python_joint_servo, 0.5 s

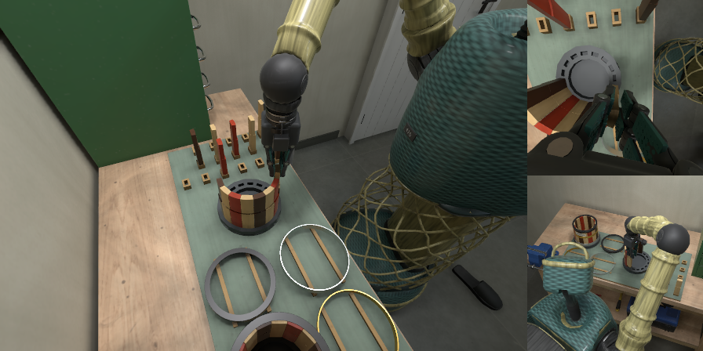R joints 145 0 44 106 149 52 152, 615 126 182, 0 0 -100, -100 7 0, 13. Torso joints 591. Base. Camera 691 562 653, -6 -65 -76, -100 8 1
arm.servo_j([2.527, 0.008, 0.761, 1.851, 2.604, 0.899, 2.659])
arm.gripper.move(0.013)
torso.move(0.591)
base.move(0.000, 0.000, 0.000)

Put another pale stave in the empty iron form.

arm.servo_j([2.519, 0.002, 0.755, 1.855, 2.598, 0.883, 2.662])
arm.gripper.move(0.007)
